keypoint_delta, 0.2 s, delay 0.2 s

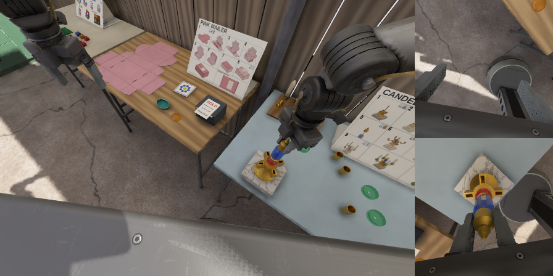R 236 444 260, 0 100 0, 24 0 -97, 27. L -366 321 402, 0 100 0, 99 0 -12, 110. Base. Camera 685, 0 84 54, 100 0 0

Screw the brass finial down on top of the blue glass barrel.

R499500500526500468474500532 L500500500 B500500500
